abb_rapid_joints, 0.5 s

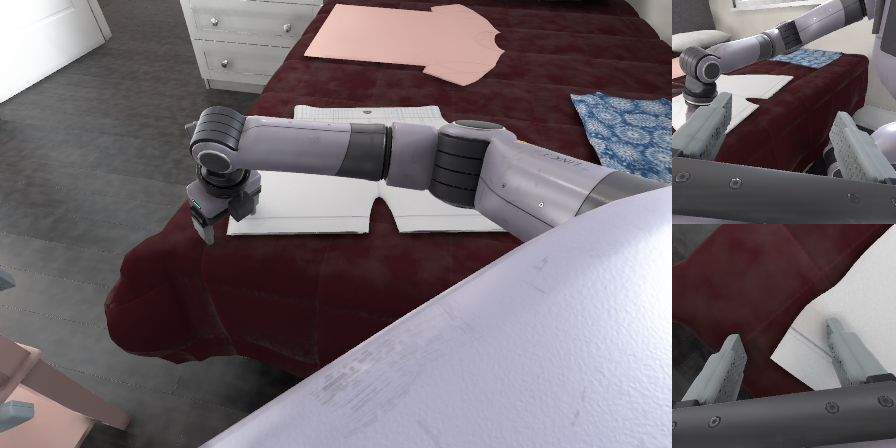R joints 66 21 -73 77 53 -78 -141, 570 -112 17, 33 5 -94, 25 -97 3, 77. L joints 15 37 -11 120 118 -69 110, 347 105 219, -5 -100 -7, -96 7 -26, 94. Torso joints 85. Camera 123 -42 468, 56 -36 -74, -54 -84 0
T_ROB_R: MoveAbsJ [65.5,21.0,-73.2,76.8,52.8,-77.5,-141.1], vmax, fine, tool0;
T_ROB_R: g_MoveTo 77.2;
T_ROB_L: MoveAbsJ [14.9,36.7,-10.8,119.9,117.7,-69.5,110.0], vmax, fine, tool0;
T_ROB_L: g_MoveTo 94.0;
Set_torso [85.1];

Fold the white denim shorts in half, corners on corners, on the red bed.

T_ROB_R: MoveAbsJ [65.3,22.8,-73.0,76.7,53.5,-76.7,-143.0], vmax, fine, tool0;
T_ROB_R: g_MoveTo 33.9;
T_ROB_L: MoveAbsJ [15.1,36.7,-10.8,119.9,117.7,-69.5,110.2], vmax, fine, tool0;
